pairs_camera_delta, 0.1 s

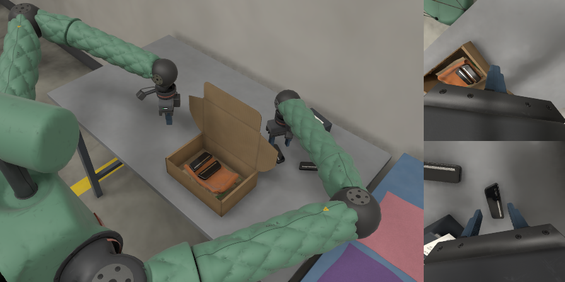R 258 14 1376, 0 70 71, -96 19 -19, 56. L -153 -72 1292, 0 70 71, 0 -71 70, 0. Base. Camera 1052, 1 -70 -72

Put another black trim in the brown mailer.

R: position x=-2 y=+13 z=+16 rotation rx=+0.0 ry=-0.3 rz=-0.3 | L: position x=+0 y=+0 z=+0 rotation rx=+0.0 ry=+0.0 rz=+0.0 grip=+1 | base forward=+0 left=+0 turn_left=+0.0
